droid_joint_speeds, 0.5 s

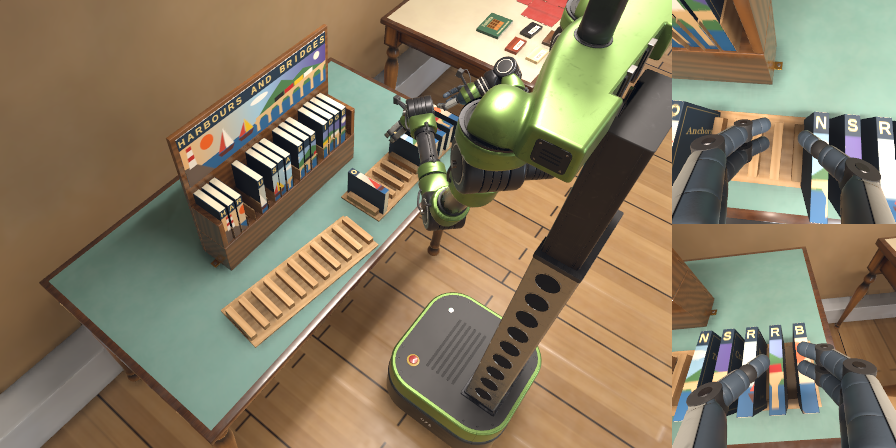R joints 47 -5 109 59 -102 41, 478 -404 186, 71 -1 -71, -1 -100 0, 29, tips 0 -24 145, 12 22 147, -12 22 147. L joints -46 18 84 11 -59 122, 533 -193 167, 48 6 -88, -1 -100 -7, 29, tips 0 24 145, 12 -23 147, -12 -23 147. Torso joints 717. Base. Camera -154 982 1480, 37 -47 -80, -78 -62 0

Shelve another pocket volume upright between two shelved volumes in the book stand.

[0.00, 0.00, 0.01, 0.00, 0.00, 0.00, 0.76, 0.000, 0.000, 0.000, 0.000, 0.000, 0.000, 0.000, 0.000, 0.000, -0.01, 0.28, -0.46, 0.17, -0.03, 0.08, 0.76, 0.000, 0.000, 0.000, 0.000, 0.000, 0.000, 0.000, 0.000, 0.000, 0.000, 0.000, 0.000, 0.000]
